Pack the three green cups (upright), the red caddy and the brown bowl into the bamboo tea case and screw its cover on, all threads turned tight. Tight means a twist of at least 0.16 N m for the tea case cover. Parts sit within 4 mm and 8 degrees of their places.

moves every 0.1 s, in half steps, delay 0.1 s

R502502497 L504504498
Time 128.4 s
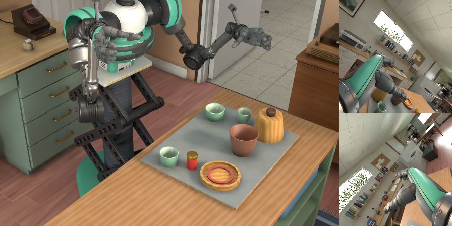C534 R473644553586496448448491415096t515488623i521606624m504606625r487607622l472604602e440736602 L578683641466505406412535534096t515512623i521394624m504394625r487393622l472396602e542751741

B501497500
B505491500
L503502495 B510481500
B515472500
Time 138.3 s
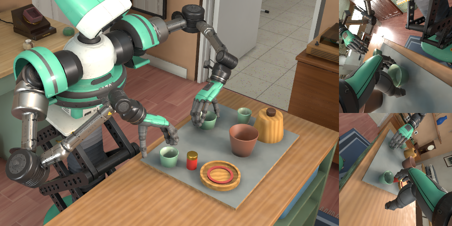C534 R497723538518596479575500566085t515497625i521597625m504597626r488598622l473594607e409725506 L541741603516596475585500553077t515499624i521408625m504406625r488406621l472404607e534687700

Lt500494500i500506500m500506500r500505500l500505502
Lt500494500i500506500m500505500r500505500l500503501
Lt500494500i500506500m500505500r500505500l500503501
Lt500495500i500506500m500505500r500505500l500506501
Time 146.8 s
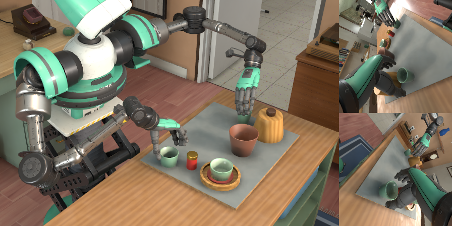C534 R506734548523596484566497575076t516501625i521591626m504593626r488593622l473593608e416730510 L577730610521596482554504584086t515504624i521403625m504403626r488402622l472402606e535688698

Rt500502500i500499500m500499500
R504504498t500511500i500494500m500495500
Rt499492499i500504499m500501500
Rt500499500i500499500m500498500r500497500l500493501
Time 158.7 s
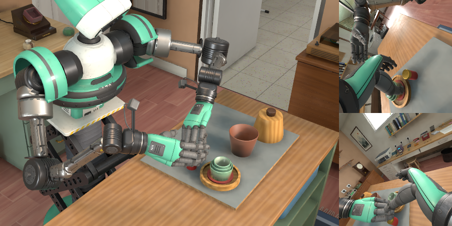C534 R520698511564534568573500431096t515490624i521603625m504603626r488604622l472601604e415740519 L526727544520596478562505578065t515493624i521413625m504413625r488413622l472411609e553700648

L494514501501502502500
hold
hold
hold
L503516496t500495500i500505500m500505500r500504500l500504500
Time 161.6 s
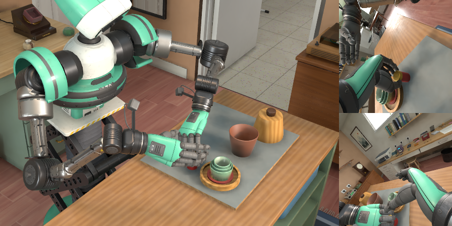C534 R520698511564534568573500431096t515490624i521603625m504603626r488604622l472601604e415740519 L525732544519596479562505578028t515475624i522432626m504433625r488438622l473436609e553702649

L529434481500494500500i499508498
L552426470501492502500
L567426460501492502500e504456480
L573434454500492500500e502456477
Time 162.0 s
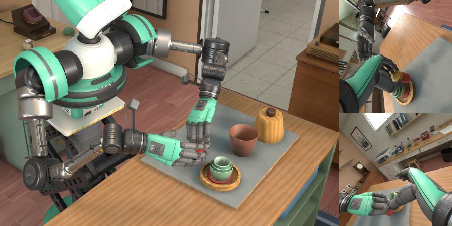C534 R520698511564534568573500431096t515490624i521603625m504603626r488604622l472601604e415740519 L534717539519596480558505581027t515475624i521432626m504433625r488438622l473436609e553696643

L572458455500492500500
L564484462500494500500t501488498i500508498m500504499
L543512474499494498500t501487497i500509497
L520528486t501486497
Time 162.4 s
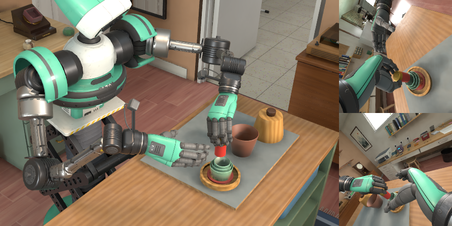C534 R520698511564534568573500431096t515490624i521603625m504603626r488604622l472601604e415740519 L546712532521596481554505584027t515475624i521432625m504434625r488438622l473436609e552694636

L506524495t501488498i499508498
Lt501491498i499507499m501503499
hold
hold
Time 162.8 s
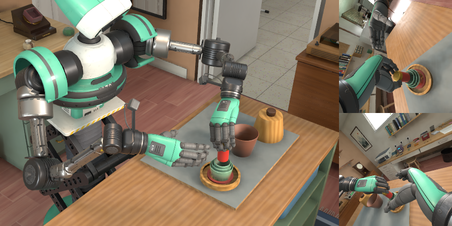C534 R520698511564534568573500431096t515490624i521603625m504603626r488604622l472601604e415740519 L547715532521596481553505584028t515475624i521432626m504434625r488438622l473436609e552695636

L502526495501500502500
L502548495502500504500
L504554496
L504544496
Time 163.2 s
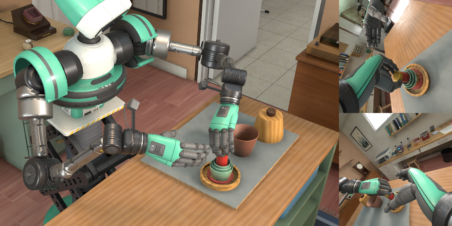C534 R520698511564534568573500431096t515490624i521603625m504603626r488604622l472601604e415740519 L546721532520596482553505584028t515476624i521432626m504434625r488438622l473436609e552697637

L503534496
L503524496
L505514497
hold
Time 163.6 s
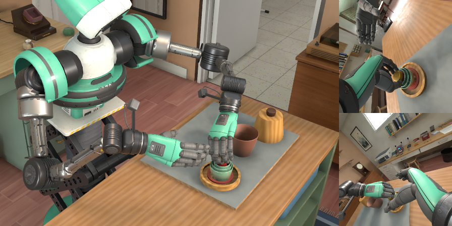C534 R520698511564534568573500431096t515490624i521603625m504603626r488604622l472601604e415740519 L546727532520596482553505584028t515476624i521432626m504434625r488438622l473436609e552700638

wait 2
Lt500492499i500503499m500502499
Lt500507502i500489500m500491500r499495501
Lt501531500i500465496m499471499r499476501l498490501
Lt503550490i501447486m500448490r499455496l496467496
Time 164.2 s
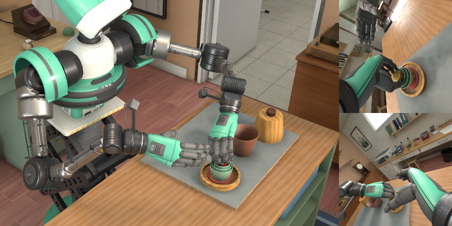C534 R520698511564534568573500431096t515490624i521603625m504603626r488604622l472601604e415740519 L547727532520596482553505584036t515479626i521426626m504429625r487435622l473436610e552700638

Lt499548483i500452482m500452486r500442484l496449483
Lt499530484m500465484r501459485l497456477
Lt498516488i499488492r501479489l501475482
Li500496497r501491494l502491491
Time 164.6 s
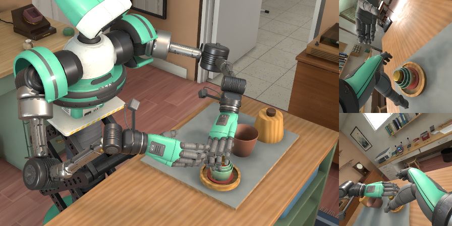C534 R520698511564534568573500431096t515490624i521603625m504603626r488604622l472601604e415740519 L547727532520596482553505584096t514532611i521373609m504373611r487376610l468383593e552700638

Lr500494496l501495494
R509498504 L504488498500496500500r500496497l500497496
R522490518 L509464504500492500500l500497496e510464529
R528492524 L523454529501488497500l500497496e512460550
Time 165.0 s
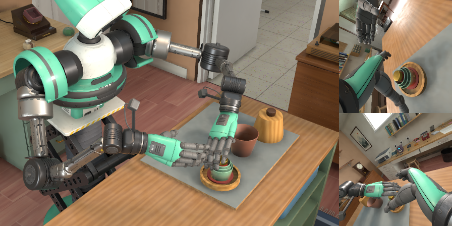C534 R521697513564534568573500431096t515490624i521604625m504603626r488604622l472601604e417740519 L547725532520596482552505585096t515536606i521370607m504370608r487369605l470378587e552698638

R526506521 L544470565503482496500
R518512513 L561488590503480496500l499497496
R509510504 L567496598502480495500
L563500594502480495500
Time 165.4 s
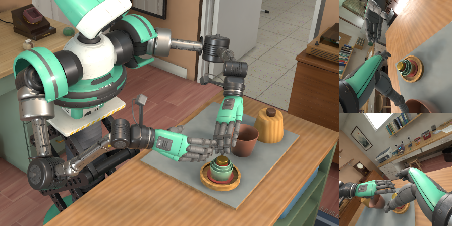C534 R525697517564534568573500431096t515490624i521604625m504603626r488604622l472601604e419741520 L556719547525596486541503591096t515537606i521370607m504370608r487369605l470377586e553696655

L555504584504482496500
L545512563504486498500
L531520540502490499500
L519520520502492499500
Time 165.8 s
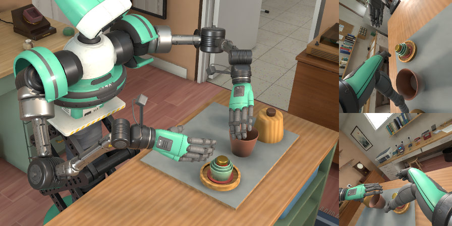C534 R525697517565534568573500431096t515490624i521604625m504603626r488604622l472601604e419741520 L566721564530595490529501596096t515537606i521370607m504370608r487369605l470377586e551695668

L510510506
hold
hold
hold
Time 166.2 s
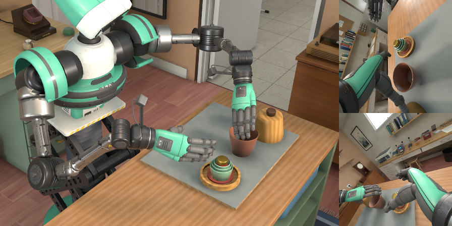C534 R525697517564534568573500431096t515490624i521604625m504603626r488604622l472601604e419741520 L568722566530595492527500596096t515537606i521370607m504370608r487369605l470377585e551695669

L503524496t500495505i500506505m500506505r500506505l502506506
L503542496t500489509i500511509m500511509r500512510l502511511e489492537
L504544498t500488509i500512510m500512510r500513510l501512511
L504530498t500490507i500512509m500512509r500513509l500505505
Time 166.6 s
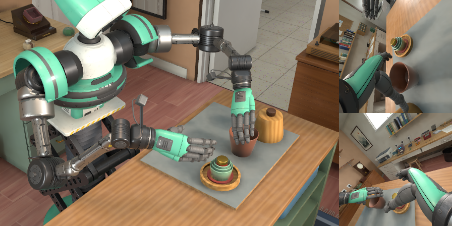C534 R525697517564534568573500431096t515490624i521604625m504603626r488604622l472601604e419740520 L568728566530595492527500596096t515528614i521379615m504379616r487379613l472388597e550696671

L503520496t500494504i500511507m500511507r500506504l500504503
Lt500496502i500507504m500506503r500505503
Lt500496502i500504502m500504502r500504502
Lt500495503
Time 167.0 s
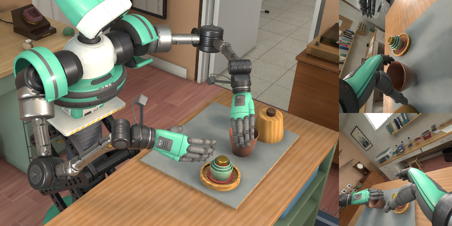C534 R525697517564534568573500431096t515490624i521604625m504603626r488604622l472601604e419741520 L568730566530595492527500596096t515520619i521390622m504389622r488388618l472392600e550696671

Lt500499500i500502501m500502501
Lt500505497i500500501m500500501r500501501l500502502
Lt500495502i500504502m500505502r500504502l500506504
Lt500495503i500506503
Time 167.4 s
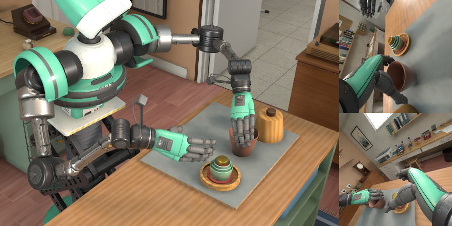C534 R525697517564534568573500431096t515490624i521604625m504603626r488604622l472601604e419741520 L568730566530595492527500596096t515520619i521391623m504391624r488390620l472395602e550696671

Lt500497501i500507502m500506501r500505502l500504502
Lt501496502m500504501r500504501l500504502
Lt500496502i500498499m500505500r500506500l500502501
Lt500496502i500496499m500505500l500498499
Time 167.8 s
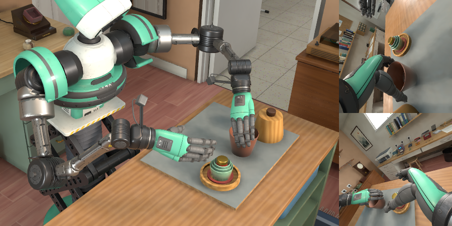C534 R525697517565534568573500431096t515490624i521604625m504603626r488604622l472601604e419741520 L568730566530595492527500596096t515514622i521397624m504398626r488397622l472401605e550696671

Lt500495502m500504500r500505500
Lt500501500i500498499m500505500r500505500
Lt500491502i500504501m500503500r500502500l500503501
Lt500477504i500511503m500507500l500503502
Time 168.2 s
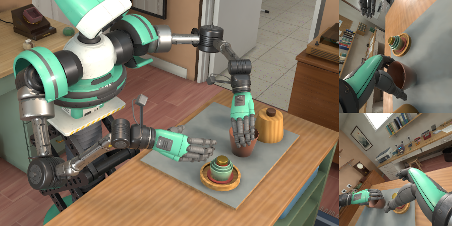C534 R525697517565534568573500431096t515490624i521604625m504603626r488604622l472601604e419741520 L568730566530595492527500596096t515513623i521394624m504401625r488403621l473399604e550696671

L504504498t501462504i499518504m500510500
Lt502463503i499517503m500513500
L502484495t501463502i499522505m500519500r500507501l500502501
L501454493r500508501l500504502
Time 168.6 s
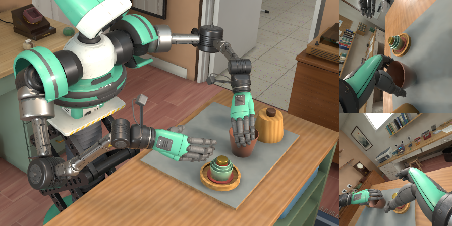C534 R525698517564534568573500431096t515490624i521604625m504603626r488604622l472601604e419741520 L567729566530595492527500596092t516505625i521396624m503399625r488402621l472401605e550696671

L498434487496496511500
L492434479492488524500m501516499
L489448474489482537500
L488460472487478547500
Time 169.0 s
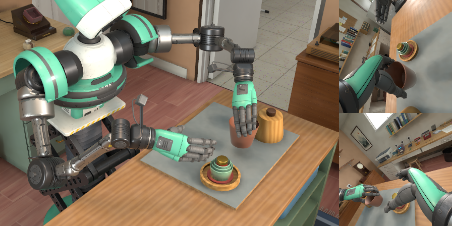C534 R525697517565534568573500431096t515490624i521604625m504603626r488604622l472601604e419741520 L565718563520597490521506598094t516508624i521397625m503402626r487405622l472405607e551694668

L488472472487476551500
L487478469486474552500t499461502i499521504m502514499
L487480469486474552500
L488480470486474552500e493496530
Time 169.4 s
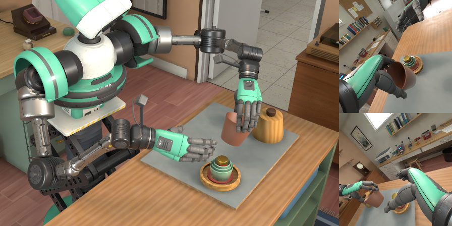C534 R525698517564534568573500431096t515490624i521604625m504603626r488604622l472601604e419741520 L560711556482596479495520598094t515508624i522396625m503402626r487405622l472405607e552696664

L486482471486476552500e493496535
L486482471485476550500e492496538
L485484470486474552500i497519503r501504500e491504536
L483482470486474552500e490502538
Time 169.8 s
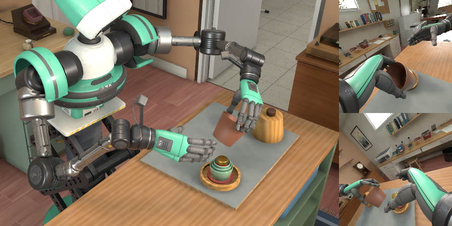C534 R525697517564534568573500431096t515490624i521604625m504603626r488604622l472601604e419741520 L555706550454581463468524592093t513508624i522398625m503402626r487405622l472405607e552698665

L482486473486476552500e489502541
L484486472486476552500e489500541
L483484470486474552500t503461502
L481488471486474552500
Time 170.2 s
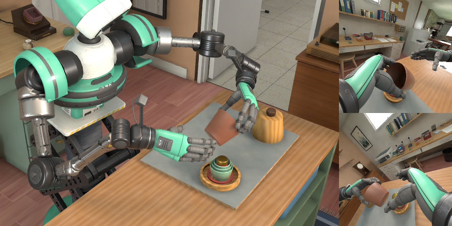C534 R525697517564534568573500431096t515490624i521604625m504603626r488604622l472601604e419740520 L549702544436555446444516582093t513508624i522398625m503402626r487405622l472405607e551700667

L482488473486476547500
L486490476487480542500
L490492480490484534500
L496496487493488526500t504461502i497518503r501505500
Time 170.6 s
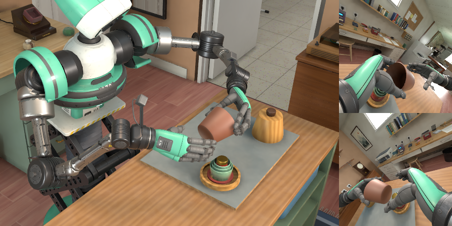C534 R525698517564534568573500431096t515490624i521604625m504603626r488604622l472601604e419740520 L545699538433529432430503571093t513508624i522398625m503402626r487405622l472405607e550701668

L500496491496492515500
hold
L506502499498500501500
hold
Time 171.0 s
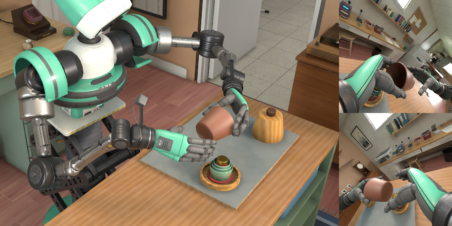C534 R525697517564534568573500431096t515490624i521604625m504603626r488604622l472601604e419740520 L544698537433523429427500568093t515508624i522398625m503403626r487406622l472405607e550701668

L508504498
Rt500502501i500498501l500499500
R509508509504504496500t500503501i500497501r500497500
R516516523513512489500t500507502i500494502m500499500
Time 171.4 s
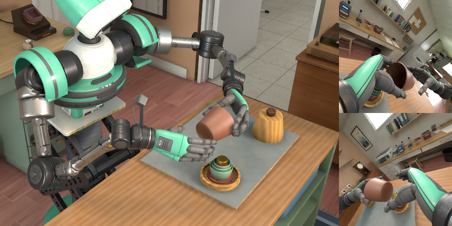C534 R525698518566533568572500431096t515492624i521602625m504603626r488603622l473598605e418741521 L544698537433523429427500568093t515508624i522398625m503403626r487406622l472405607e550701668

R529516539514514488500t500501500i500498500m500498500r500499500
R544506547509508491500t500503501m501500500r500499500
R546500542t500507501i500498500m500499500
R539500530t500513502i500497500m500497500 Li496518503m502514499
